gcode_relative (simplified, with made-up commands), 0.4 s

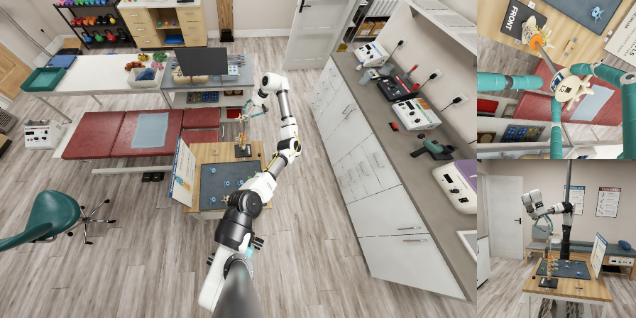R 207 -785 1228, 36 14 -92, 86 34 39, 44, tips 0 -25 168, 27 13 200, -27 15 200. Base. Head -69 61. Camera -7 -76 2031, 17 -44 -88, -94 -35 0

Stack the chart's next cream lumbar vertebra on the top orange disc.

G91 G1 X-0.7 Y0.2 Z-30.0 A0.0 B0.0 C0.0 S29.0
